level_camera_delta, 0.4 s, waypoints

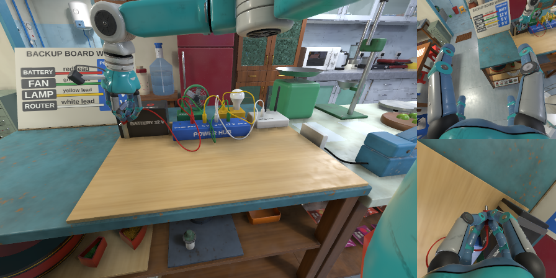R -228 168 446, -18 98 10, 10 -9 99, 5, tips 0 -5 122, 8 0 123, 0 13 122, -13 0 122. L -448 -158 -156, -15 50 85, 82 -42 39, 126, tips 0 73 123, 73 0 123, 0 -73 123, -73 0 123. Base. Head -44 28. Camera 271, 0 47 88, 100 0 0

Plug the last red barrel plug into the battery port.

R516458522539465479495t500506496i496500498m500477484r525500483 L500500500 E501500
